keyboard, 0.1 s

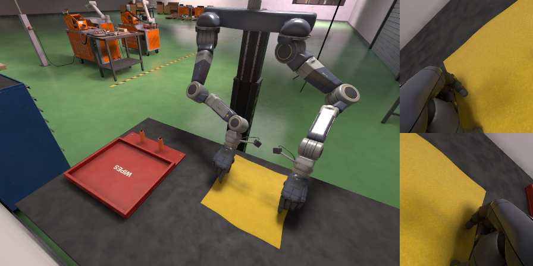R 127 639 549, 0 100 0, -54 0 -84, 36, tips 15 12 124, 15 82 125, 7 44 74, -10 40 66, -22 39 59. L 336 639 415, 0 100 0, 54 0 84, 36, tips 15 -12 124, 15 -81 125, 6 -44 74, -10 -40 66, -21 -39 59. Base. Camera 654, 2 59 80, 100 -3 0

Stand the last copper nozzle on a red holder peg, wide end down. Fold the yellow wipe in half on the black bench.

R> f1 x1 L> f1 w1
